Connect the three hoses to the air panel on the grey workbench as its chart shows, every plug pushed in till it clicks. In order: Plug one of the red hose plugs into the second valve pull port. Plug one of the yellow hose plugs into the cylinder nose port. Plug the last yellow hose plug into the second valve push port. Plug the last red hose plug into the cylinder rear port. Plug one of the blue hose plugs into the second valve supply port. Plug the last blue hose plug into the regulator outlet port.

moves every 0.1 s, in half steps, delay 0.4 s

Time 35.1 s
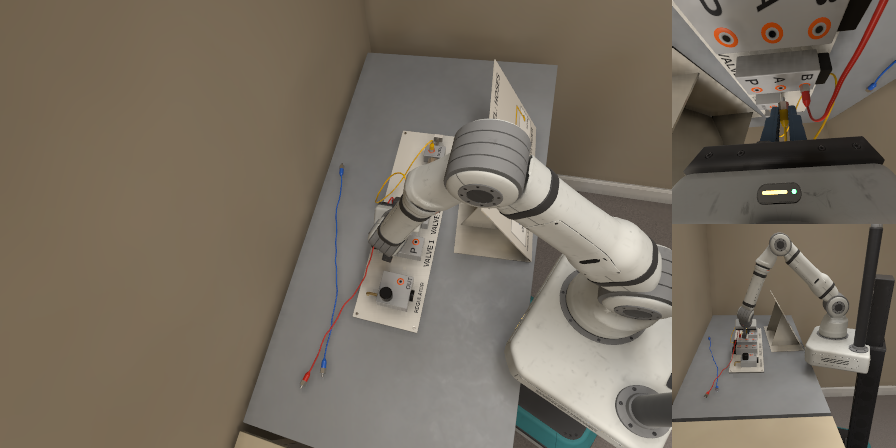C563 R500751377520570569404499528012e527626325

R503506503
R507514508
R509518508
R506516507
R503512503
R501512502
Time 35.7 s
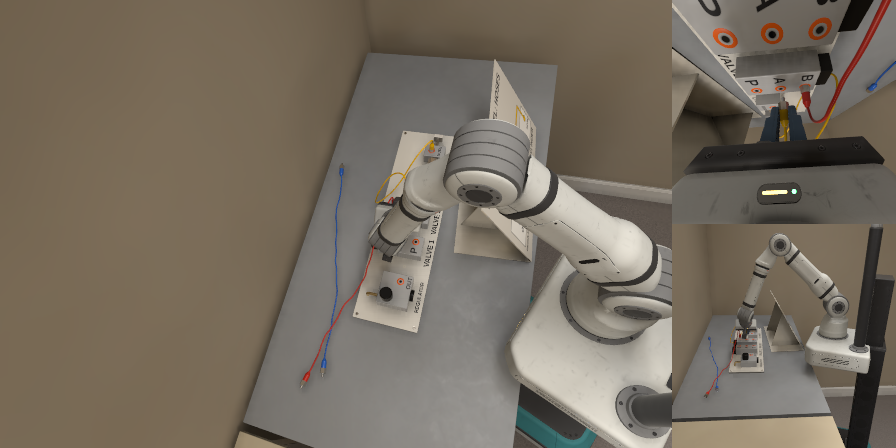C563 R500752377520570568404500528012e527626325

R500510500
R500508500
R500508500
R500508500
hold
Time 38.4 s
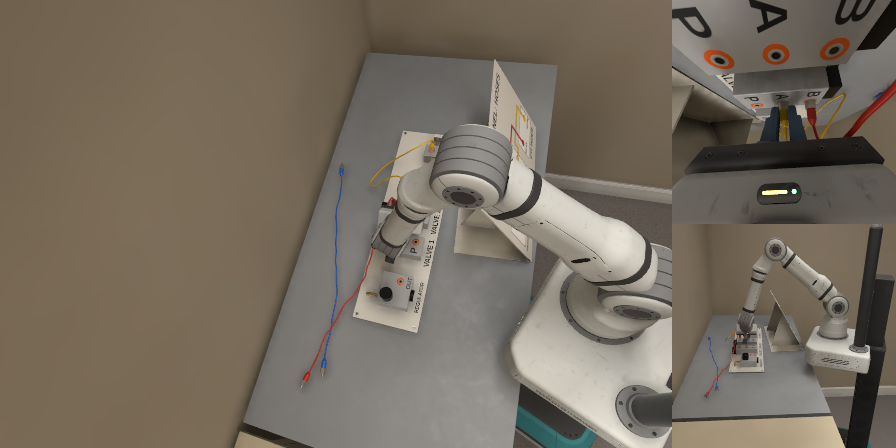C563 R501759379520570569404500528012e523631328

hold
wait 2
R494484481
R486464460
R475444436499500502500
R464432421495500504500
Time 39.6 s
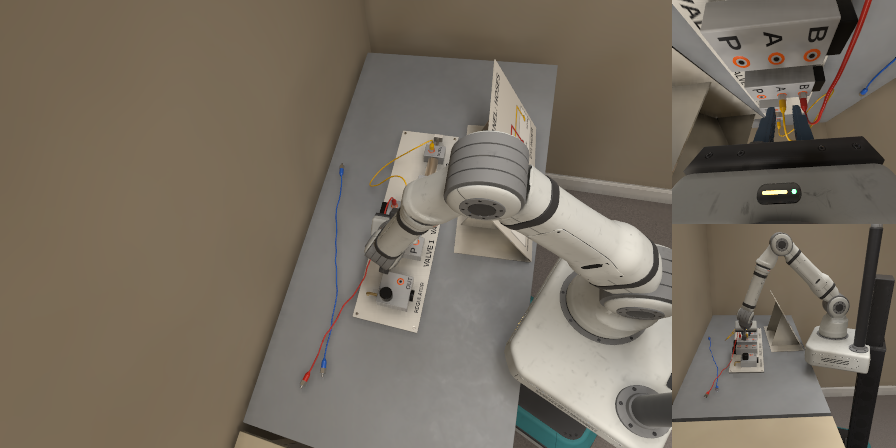C563 R497749367519571568404499528024e527624318

R423462389450504527500
R419470388450504527500
R415476388450506527500
R413484388447506526500
R411490391447504526500
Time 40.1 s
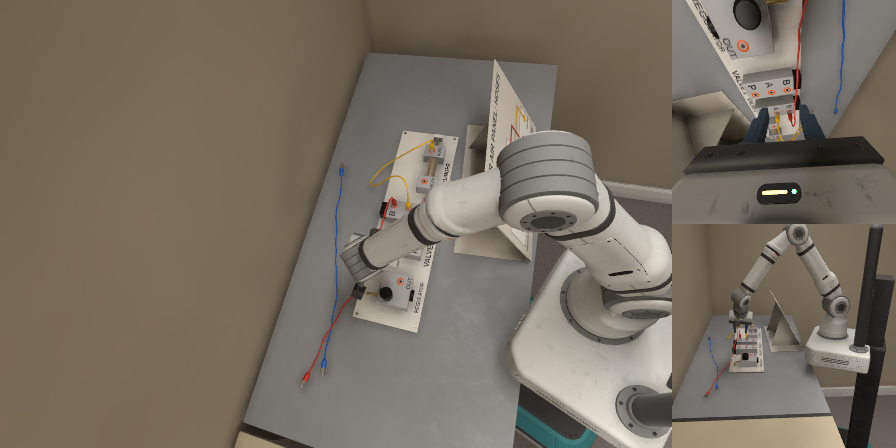C563 R482735339508590542405493532046e540612308

R409500391447504524500
R408510392449506524500
R409524396447506524500
R412538401447504524500
R419554409446504522500
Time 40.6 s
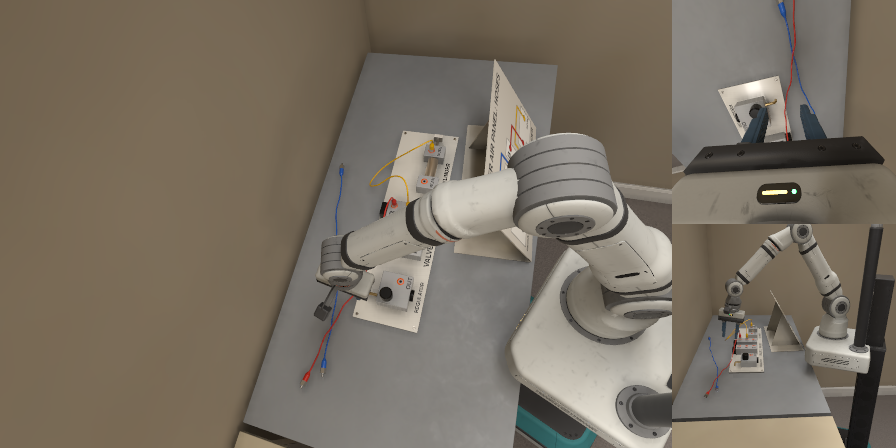C563 R462729310488599498409489541046e541612306

R423570416448504522500
R436586431454504520500
R449598448461502516500
R468598468474502510500
R480590483485502506500
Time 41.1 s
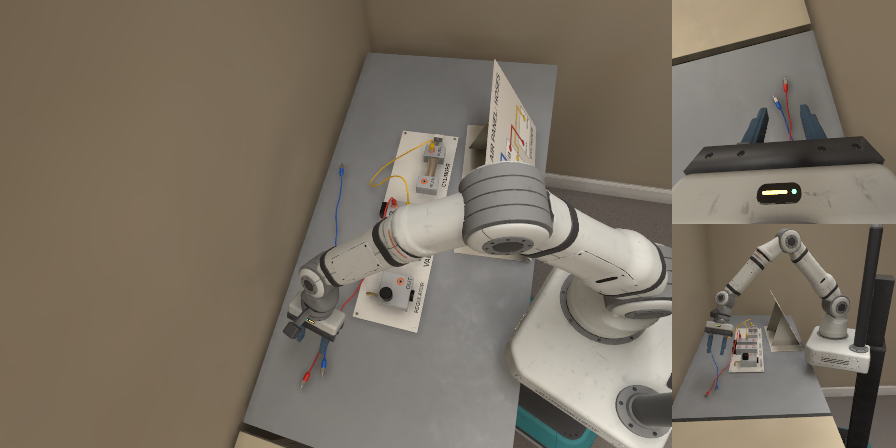C563 R440736282470584456413495548046e526623306

R491568492
R497548497
R500526500
hold
hold
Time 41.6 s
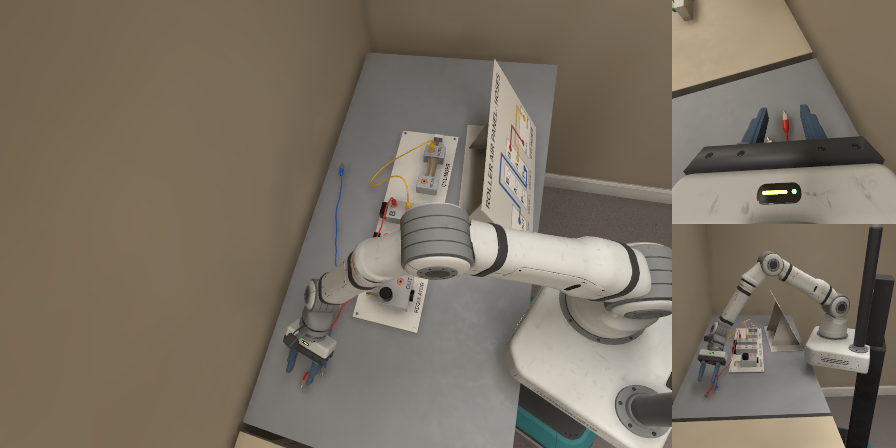C563 R429759269461565435414500551046e508646306

hold
hold
R502514499500496500484
R504526501500492500500
R502530501500492500500
R501522502
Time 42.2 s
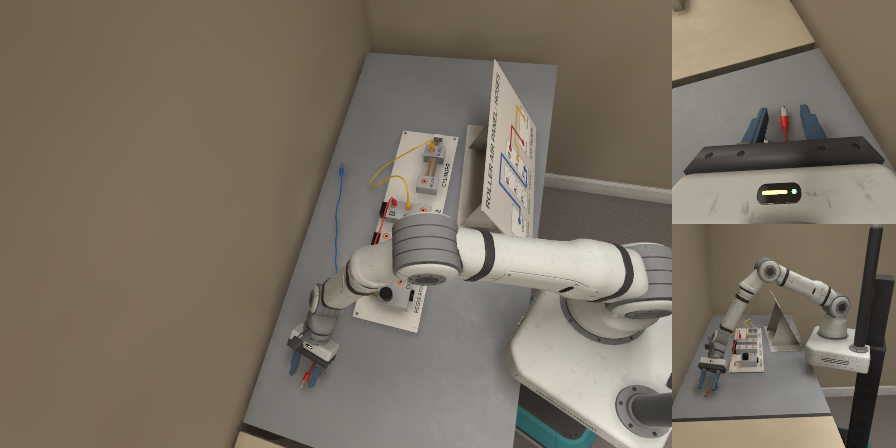C563 R428766269460564434414500552046e505652306

R502516499
R500510500
R500506500
hold
hold
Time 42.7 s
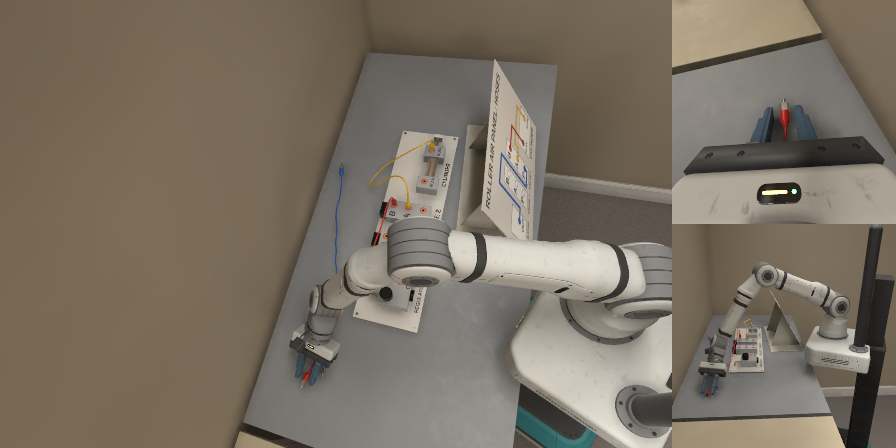C563 R429771269463564432412500548030e503656307

R500506500502500499470
hold
hold
hold
hold
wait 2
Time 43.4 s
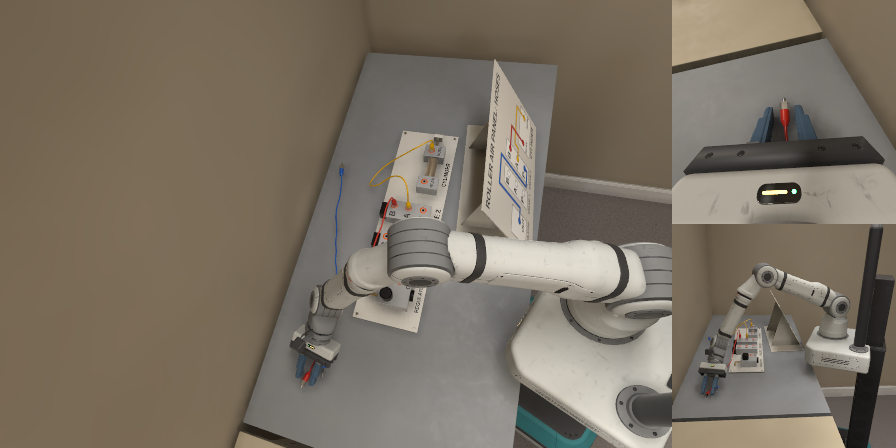C563 R429772269464564432412500547025e503657307

hold
R498492501
R499466502
R507430510502500499500
R518400524503500497500
R529392541508500491500
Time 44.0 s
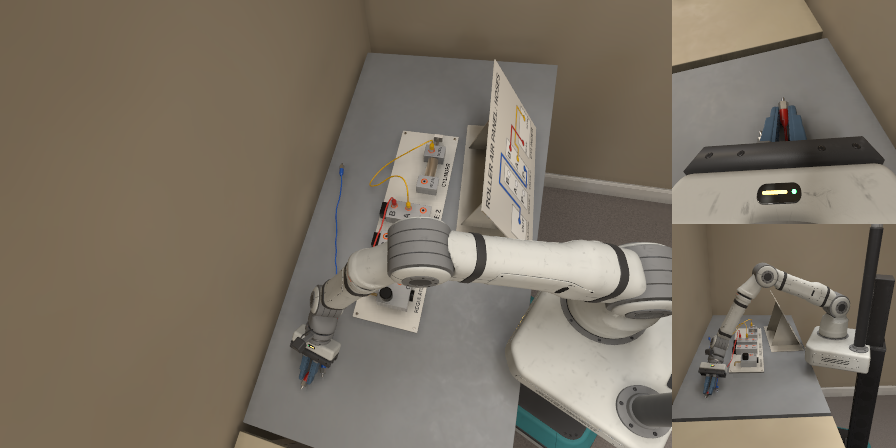C563 R429772269464564432412500547012e503657307

R539400555515500487500
R552412570522502483500
R560422584529502479500
R565434593534502475500
R569444599536502473500
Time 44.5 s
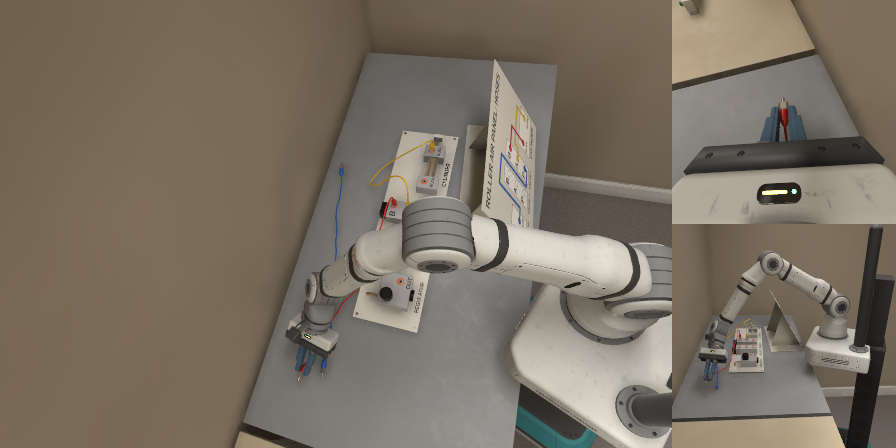C563 R431756273464566434412500548012e511642309

R572454604536502473500
R574462608536502473500
R577468611536502473500
R577474613536502475500
R579478612536504475500
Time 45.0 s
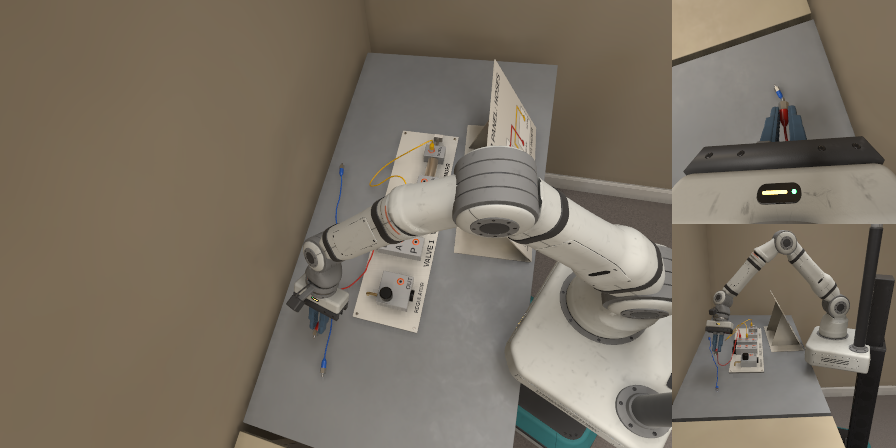C563 R445736293475584452413503549012e528622313

R579484612536504475500
R580490614536504475500
R580494616536502475500
R582498615536502475500
R580502614538502474500
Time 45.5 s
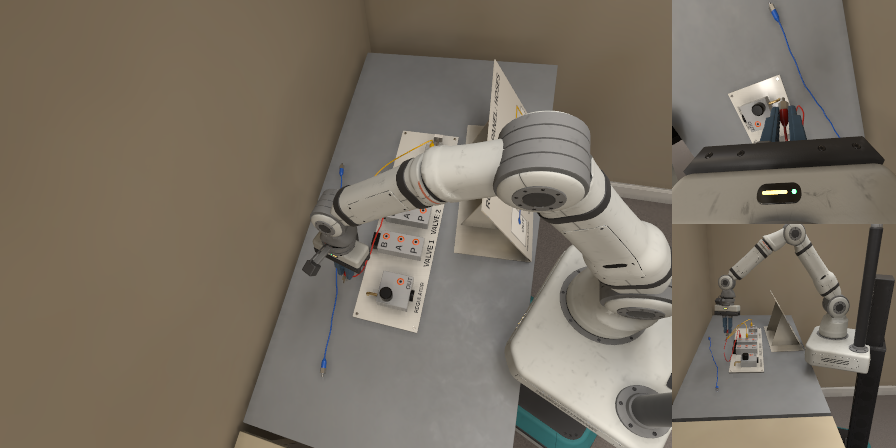C563 R465727325496599484415505553011e540613316

R579508612538502474500
R577514613539504476500
R579520612537504477500
R577526611537502477500
R573538606534500480500
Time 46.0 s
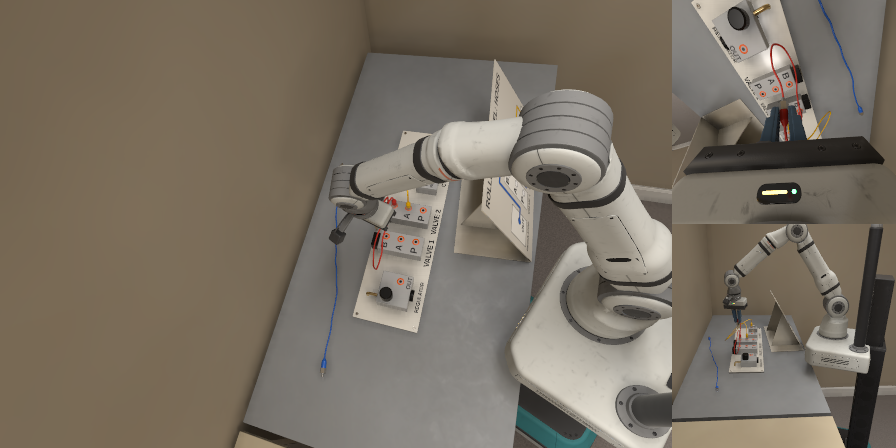C563 R485725355517597516417505556011e545611321

R569552599528500483500
R560564584519500488500
R546572564512500492500
R529570541507500496500
R514558521
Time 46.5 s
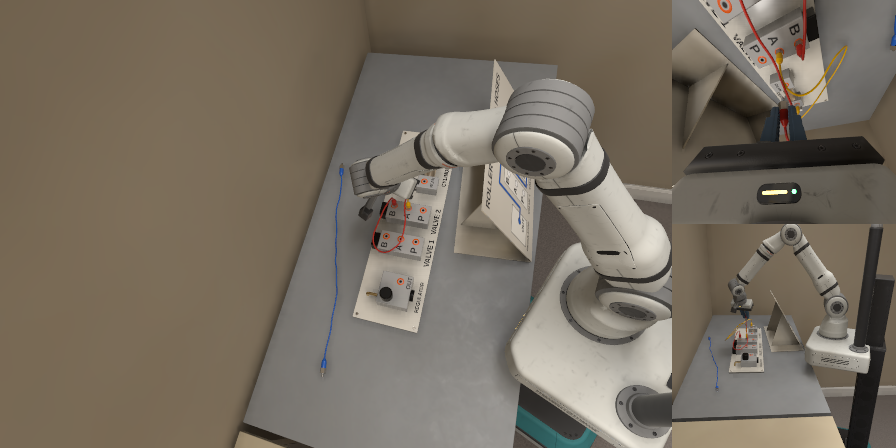C563 R502730381533584542419502559011e541615329

R507540508
R502518501
hold
hold
hold
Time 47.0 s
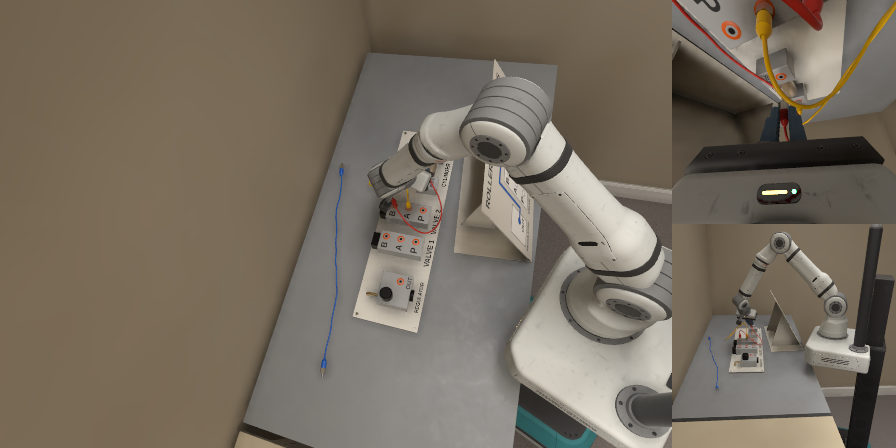C563 R513748399539575553420500560011e534626341

hold
hold
hold
R499508498
R499516496
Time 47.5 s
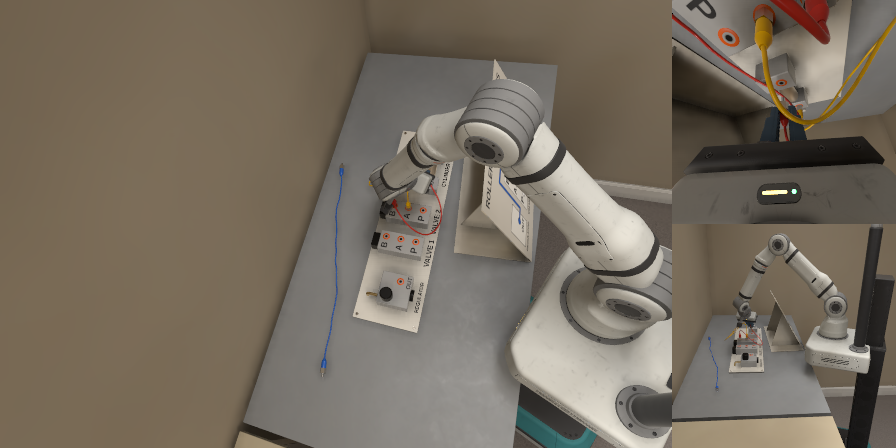C563 R513750399539575553420500559011e533627342

R499522496
R499520498
R500516500
R500514500
R502512499
R502510499
R500508500
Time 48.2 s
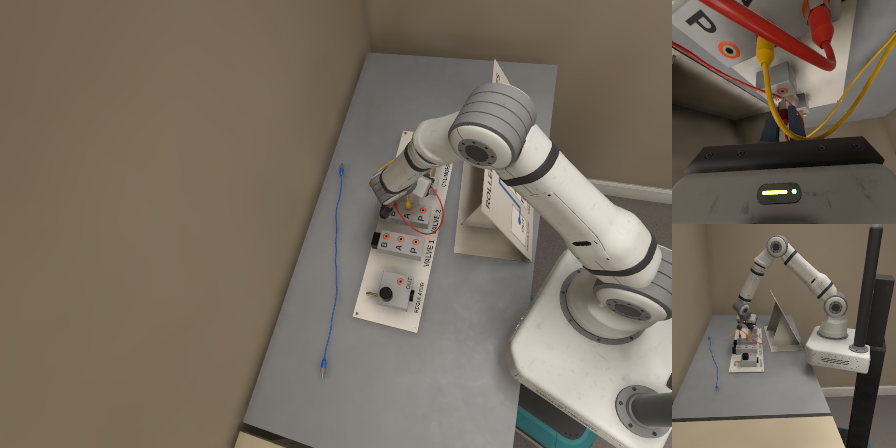C563 R513754398539575553420500559011e531630342

R500506500
R500506500
hold
hold
hold
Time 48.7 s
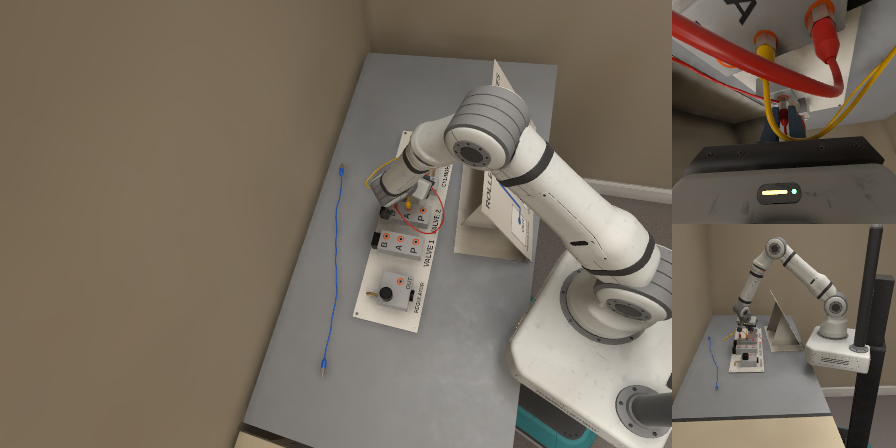C563 R513757398539575553420500560012e530632343

R500508500
R500512500
R500516500
R500518500
R500520500
R500522500
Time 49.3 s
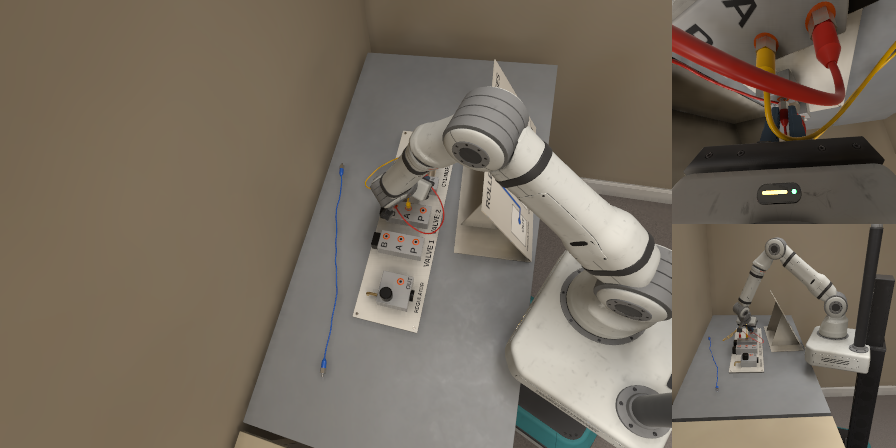C563 R513757398539575553420500559011e530632343

R500518500
R500514500
R500508500
R500502500
R500500500
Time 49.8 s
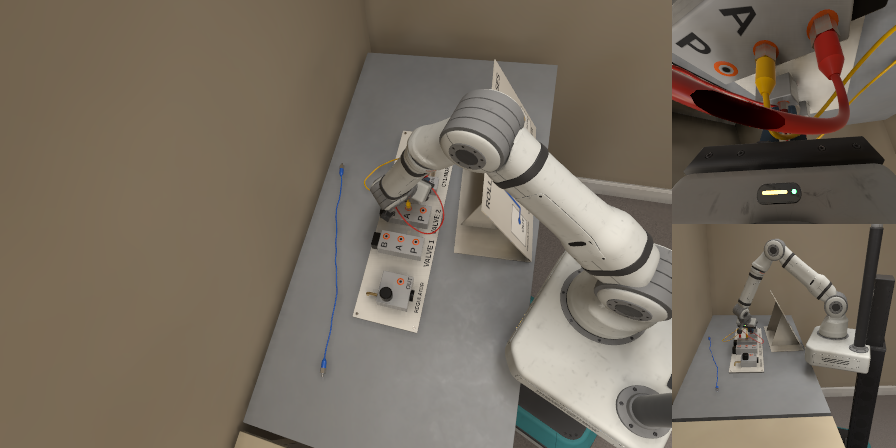C563 R513759398540574554420500560012e528634344

hold
hold
R499500498500500500512
hold
hold
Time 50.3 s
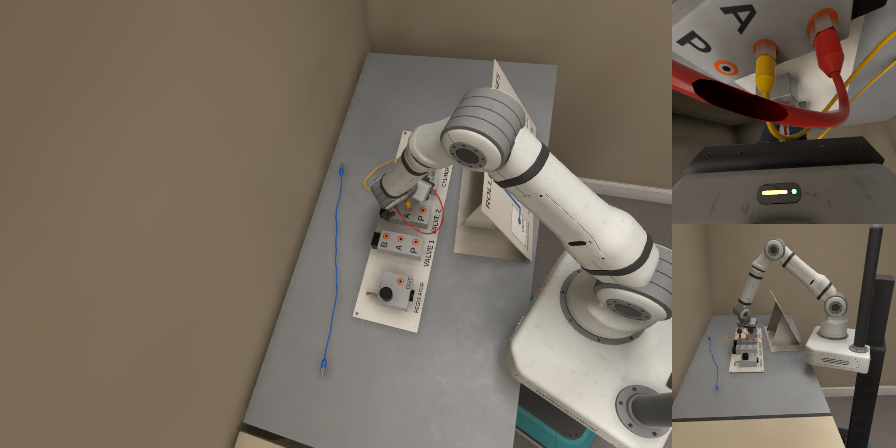C563 R513759398539575553420500559011e529633344

hold
hold
hold
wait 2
R488480489
R474458476
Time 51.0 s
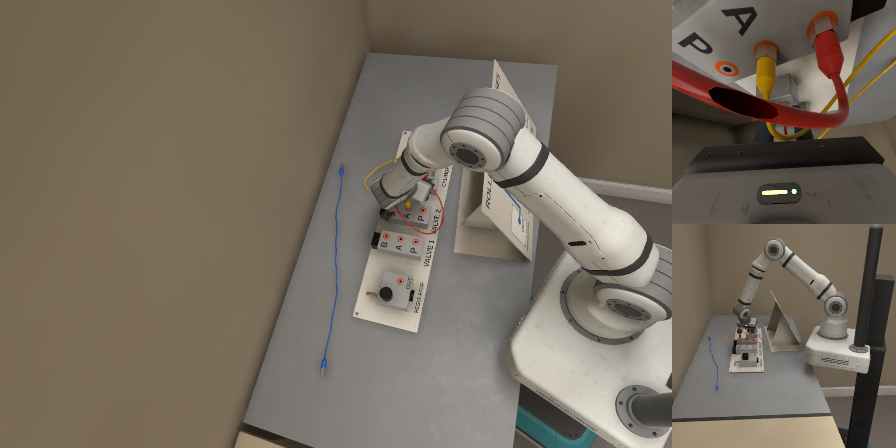C563 R513759398539575553420500559023e529633344

R452434471497492497500
R435424471493480492500
R434432482486462481500
R444450494481448472500
R451466504480438466500
R457474509482436466500
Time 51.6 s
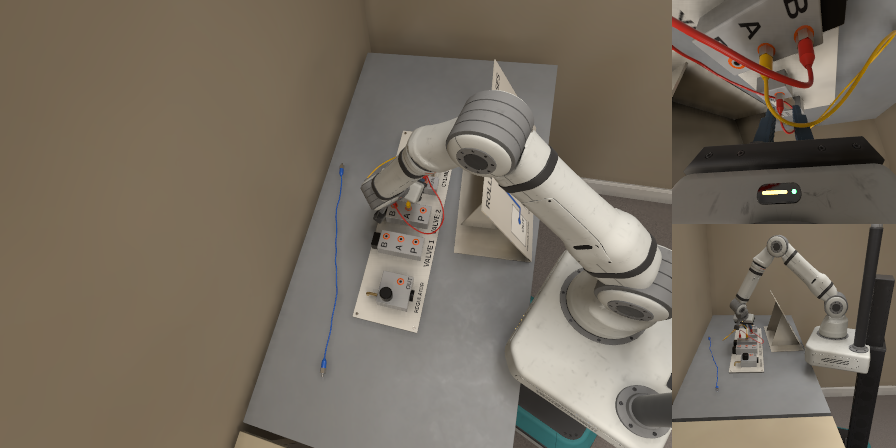C563 R506749393538575553417502556023e530629339

R458478512483436465500
R460482514483436465522
R459486516485438463500
R458488519487438462500
R458490521489438462500
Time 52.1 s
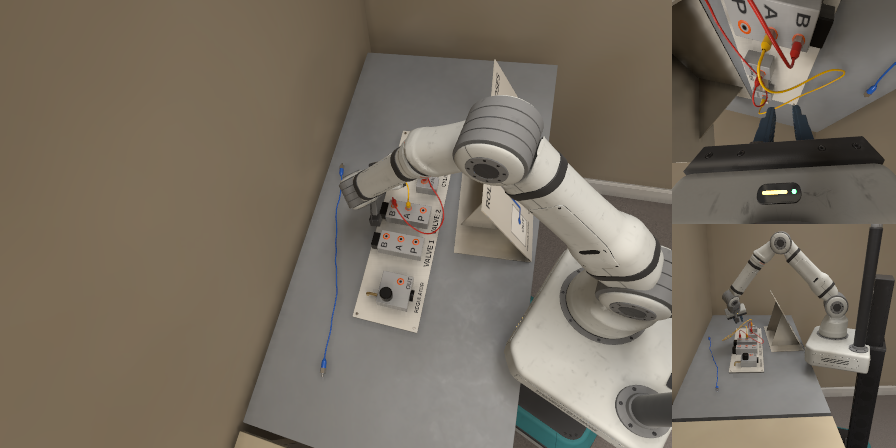C563 R492738392530575559405532508023e531625333

R459492523491438461500
R459496525492438459500
R459500525494438458500
R459502525496438457500
R464504525496438457500
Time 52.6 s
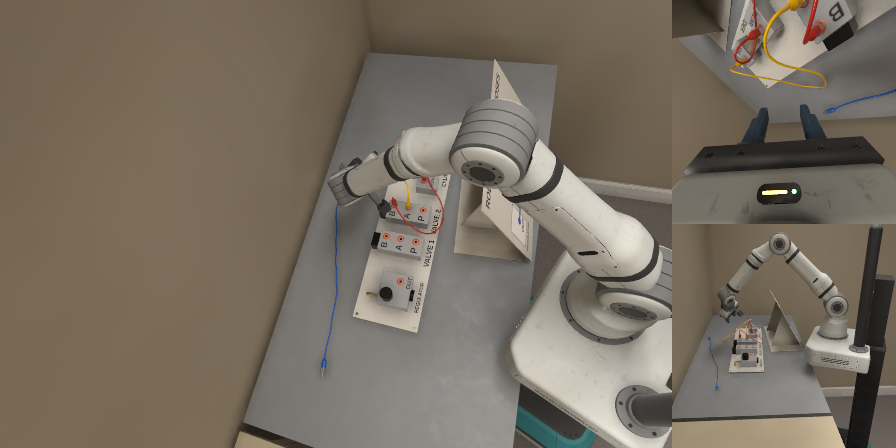C563 R481735397521574564432558455045e530626332

R464508525498440457500
R464512527500440456500
R464516527501440454500
R466516527503442453500
R468518526503444453500
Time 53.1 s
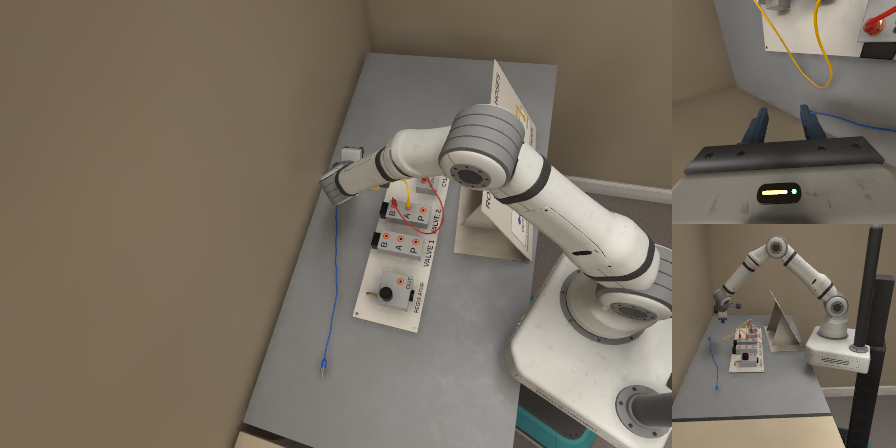C563 R471735403511571570491570430045e527630334

R469522524505444453500
R471526523507444452500
R475528522509444452500
R477530521511444451500
R478534519510446449500
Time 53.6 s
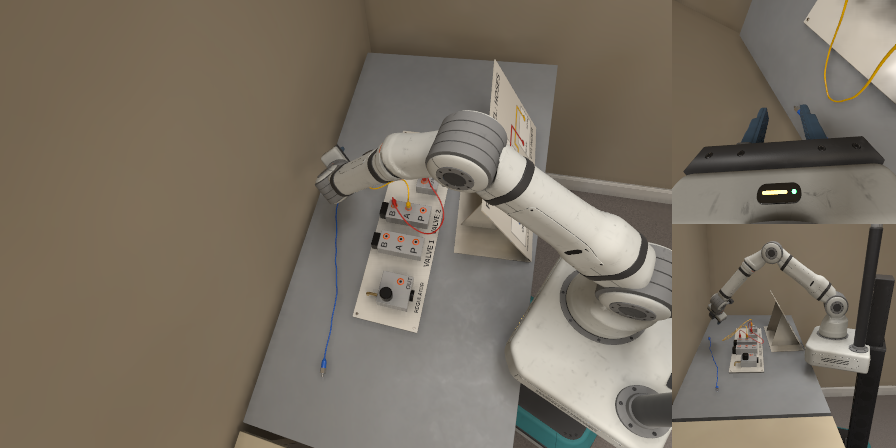C563 R462740410502567574555562443045e523636337

R480540516512448449500
R480546516512450450500
R484558515512456457500
R487566514511466466500
R492562509507480481500
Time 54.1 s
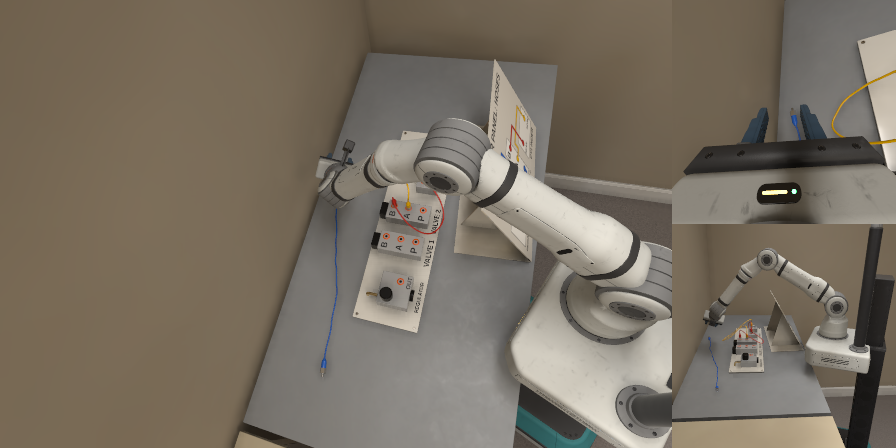C563 R455748415492561579594530486045e518644341

R495548504502492493500
R498524501
R499508498
hold
hold
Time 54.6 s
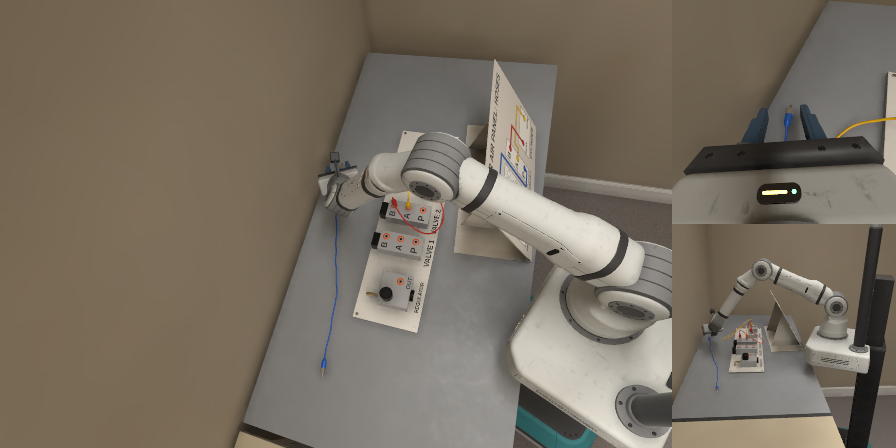C563 R451763418486557581599500517045e513657345

hold
R504506507500510500484
R506514515500520500500
R506520513500522500500
R505520509500518500500
R504516505
